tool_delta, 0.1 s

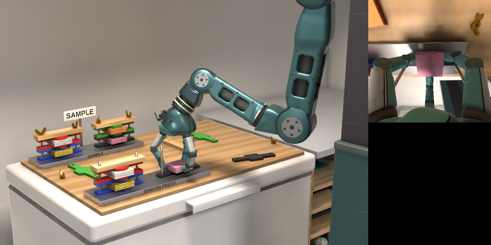R -21 570 1578, -1 100 0, 99 1 11, 59, tips 0 -39 150, 35 20 150, -30 17 148. Base. Camera 618, 0 27 96, 100 1 0

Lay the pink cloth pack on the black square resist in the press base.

R500500501500500500487t500499500i500500501m501500500 B500500500
